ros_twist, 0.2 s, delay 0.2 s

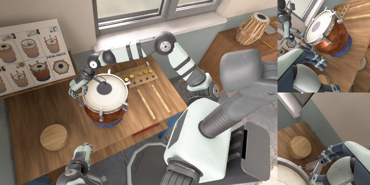R 605 12 303, 1 1 -100, 58 81 2, 30, tips 13 17 104, 20 61 106, 5 59 105, -8 36 46. L 397 242 322, -3 -1 -100, -51 86 0, 43, tips 13 -12 105, 20 -67 105, 5 -67 105, -8 -34 55. Base. Camera 246 316 1012, 13 -54 -83, -90 -42 13

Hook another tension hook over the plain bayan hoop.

right_twist: {linear: {x: 0.000, y: -0.002, z: -0.056}, angular: {x: 0.00, y: 0.00, z: 0.00}}
right_gripper: {position: 0.015}
right_thumb: {thumb_x: 0.000, thumb_y: 0.000, thumb_z: 0.000}
right_index: {index_x: 0.000, index_y: 0.000, index_z: 0.000}
right_middle: {middle_x: 0.000, middle_y: 0.000, middle_z: 0.000}
right_ring: {ring_x: 0.000, ring_y: 0.000, ring_z: 0.000}
left_twist: {linear: {x: 0.000, y: 0.000, z: 0.000}, angular: {x: 0.00, y: 0.00, z: 0.00}}
left_gripper: {position: 0.043}
left_thumb: {thumb_x: 0.000, thumb_y: 0.000, thumb_z: 0.000}
left_index: {index_x: 0.000, index_y: 0.000, index_z: 0.000}
left_middle: {middle_x: 0.000, middle_y: 0.000, middle_z: 0.000}
left_ring: {ring_x: 0.000, ring_y: 0.000, ring_z: 0.000}
cmd_vel: {linear: {x: 0.000, y: 0.000}, angular: {z: 0.00}}
